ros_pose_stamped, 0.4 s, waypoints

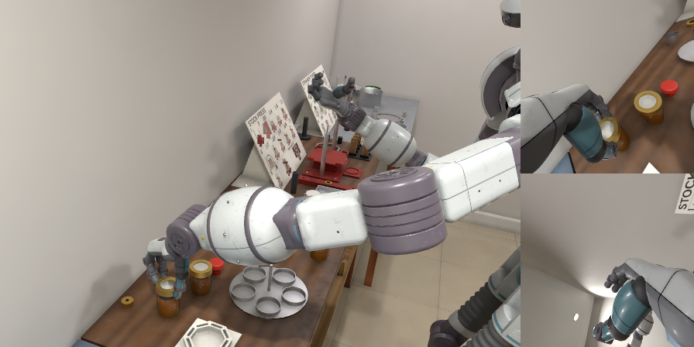R 575 -256 457, -29 65 70, 91 41 -1, 81, tips 21 7 153, 33 108 154, 9 108 155. L 786 459 90, 1 0 -100, -90 44 -1, 49, tips 21 -23 153, 34 -93 154, 9 -93 154. Base. Camera 307 1305 862, 27 -86 -43, -94 -33 7
right_pose: {position: {x: 0.5747, y: -0.2558, z: 0.4571}, orientation: {x: -0.211, y: -0.322, z: -0.500, w: 0.776}}
right_gripper: {position: 0.0806}
right_thumb: {thumb_x: 0.0210, thumb_y: 0.0073, thumb_z: 0.1529}
right_index: {index_x: 0.0335, index_y: 0.1082, index_z: 0.1544}
right_middle: {middle_x: 0.0091, middle_y: 0.1084, middle_z: 0.1545}
left_pose: {position: {x: 0.7863, y: 0.4591, z: 0.0900}, orientation: {x: -0.531, y: 0.847, z: -0.003, w: 0.005}}
left_gripper: {position: 0.0492}
left_thumb: {thumb_x: 0.0213, thumb_y: -0.0231, thumb_z: 0.1530}
left_index: {index_x: 0.0338, index_y: -0.0926, index_z: 0.1542}
left_middle: {middle_x: 0.0086, middle_y: -0.0928, middle_z: 0.1540}
base: {forward: 0.0000, left: 0.0000, turn_left: 0.000}

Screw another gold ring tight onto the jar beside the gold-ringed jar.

right_pose: {position: {x: 0.5756, y: -0.2553, z: 0.4579}, orientation: {x: -0.206, y: -0.326, z: -0.495, w: 0.778}}
right_gripper: {position: 0.0811}
right_thumb: {thumb_x: 0.0213, thumb_y: 0.0067, thumb_z: 0.1528}
right_index: {index_x: 0.0335, index_y: 0.1088, index_z: 0.1544}
left_pose: {position: {x: 0.7857, y: 0.4597, z: 0.0854}, orientation: {x: -0.332, y: 0.943, z: -0.003, w: -0.001}}
left_gripper: {position: 0.0350}
left_thumb: {thumb_x: 0.0235, thumb_y: -0.0479, thumb_z: 0.1477}
left_index: {index_x: 0.0325, index_y: -0.0805, index_z: 0.1524}
left_middle: {middle_x: 0.0080, middle_y: -0.0806, middle_z: 0.1512}
base: {forward: -0.0001, left: 0.0000, turn_left: 0.000}
